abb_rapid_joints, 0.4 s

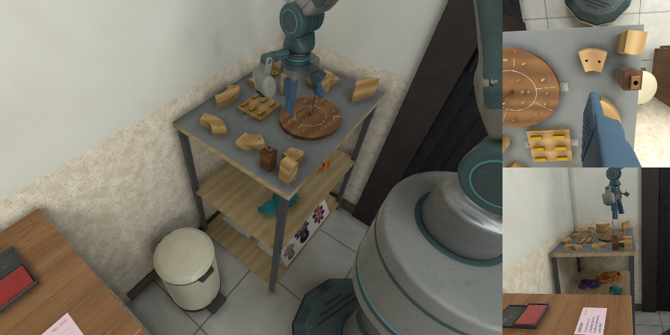R joints -8 28 113 0 38 8, 520 65 178, 0 0 -100, 0 100 0, 90. Torso joints 251. Base. Camera -29 515 705, 58 -33 -75, -50 -86 0
MoveAbsJ [-7.7,28.2,113.3,-0.1,38.5,7.7], vmax, fine, tool0;
g_MoveTo 90.0;
Set_torso [250.8];
Set_base [0.0,0.0,0.0];

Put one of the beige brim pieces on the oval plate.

Set_base [49.1,-85.4,2.9];
